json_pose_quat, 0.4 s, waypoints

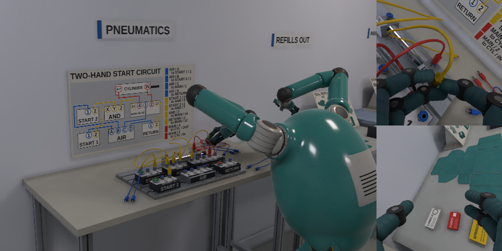R 454 -388 1076, 48 -75 -45, -87 -35 -35, 71, tips 0 -45 144, 12 43 145, -12 43 145. L 513 116 972, 76 34 -55, 59 -72 37, 0, tips 0 9 130, 12 -13 132, -12 4 129. Base. Camera -859 1369 1489, 75 -62 -24, -63 -77 2
{"right": {"position": [0.454, -0.388, 1.076], "rotation": [0.153, 0.653, -0.548, 0.500], "gripper": 0.071, "thumb": [0.000, -0.045, 0.144], "index": [0.012, 0.043, 0.145], "middle": [-0.012, 0.043, 0.145]}, "left": {"position": [0.513, 0.116, 0.972], "rotation": [0.008, 0.796, 0.376, 0.474], "gripper": 0.000, "thumb": [0.000, 0.009, 0.130], "index": [0.012, -0.013, 0.132], "middle": [-0.012, 0.004, 0.129]}, "base": [0.000, 0.000, 0.000]}

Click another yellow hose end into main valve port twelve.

{"right": {"position": [0.454, -0.388, 1.075], "thumb": [0.000, -0.044, 0.144], "index": [0.012, 0.043, 0.146], "middle": [-0.012, 0.044, 0.146]}, "left": {"position": [0.514, 0.116, 0.971], "rotation": [0.009, 0.797, 0.377, 0.472], "thumb": [0.000, 0.001, 0.124], "index": [0.012, -0.002, 0.126], "middle": [-0.012, 0.008, 0.126]}}
